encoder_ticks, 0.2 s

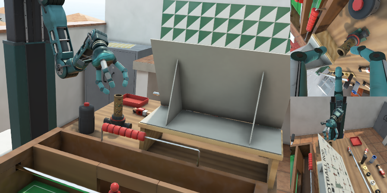R joints 1 13 123 -35 -73 -127, 571 -79 173, 61 -8 -79, -45 78 -43, 66, tips 0 -41 153, 36 21 152, -35 20 152. Torso joints 651. Camera 1301 -855 480, -57 76 -31, 79 61 6
2059,2200,3444,1646,1216,601,66,0,-41,153,36,21,152,-35,20,152,651

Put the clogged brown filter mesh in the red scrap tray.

2047,2159,3385,1596,1312,693,66,0,-41,153,36,21,152,-35,21,152,651
